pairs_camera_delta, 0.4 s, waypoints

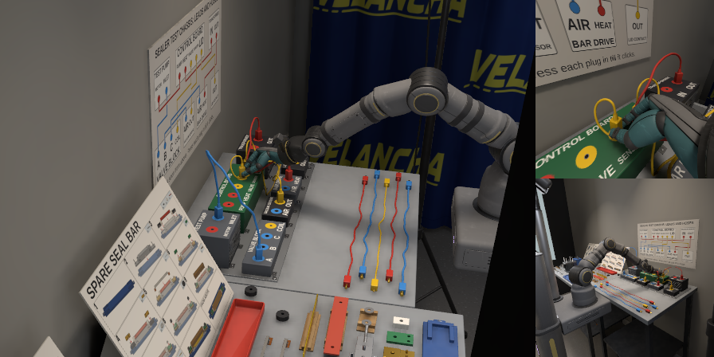R -58 -14 2031, -73 68 4, -33 -41 85, 1, tips 19 30 104, 13 50 106, 6 38 53. Base. Camera 969, 3 -90 -44

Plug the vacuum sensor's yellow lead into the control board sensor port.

position x=-3 y=-1 z=-1 rotation rx=-0.5 ry=-0.1 rz=-0.1 grip=+2 thumb thumb_x=-6 thumb_y=-8 thumb_z=+0 index index_x=+0 index_y=+8 index_z=-1 middle middle_x=+0 middle_y=-1 middle_z=+8 | base forward=+0 left=+0 turn_left=+0.0
